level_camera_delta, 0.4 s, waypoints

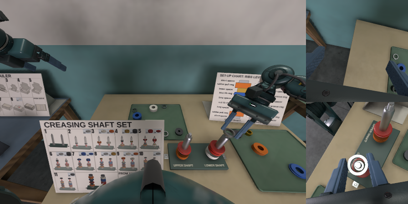R 276 320 208, -46 80 -38, -64 0 77, 34. L -409 164 388, 0 79 61, 100 0 0, 110. Base. Head 0 41. Camera 1362, 0 66 75, 100 0 0

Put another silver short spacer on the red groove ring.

R501542500500500499490 L500500500
